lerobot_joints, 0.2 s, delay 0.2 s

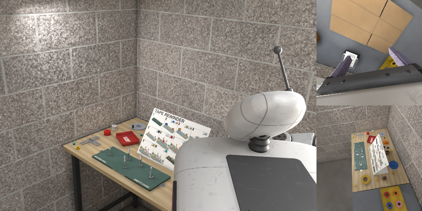R joints 28 111 84 88 69 96 62, 383 -517 260, 0 0 -100, 0 100 0, 110. Torso joints 637. Base. Camera -582 232 996, 93 4 -36, 6 -100 3
{"j1.pos": 27.7, "j2.pos": 111.3, "j3.pos": 84.1, "j4.pos": 87.7, "j5.pos": 68.8, "j6.pos": 96.3, "j7.pos": 62.4, "grip.pos": 100, "t1.pos": 636.7, "forward.pos": 0.0, "left.pos": 0.0, "turn_left.pos": 0.0}

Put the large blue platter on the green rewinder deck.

{"j1.pos": 27.7, "j2.pos": 111.3, "j3.pos": 84.1, "j4.pos": 87.7, "j5.pos": 68.9, "j6.pos": 96.3, "j7.pos": 62.4, "grip.pos": 100, "t1.pos": 636.7, "forward.pos": 27.3, "left.pos": 55.3, "turn_left.pos": -2.8}
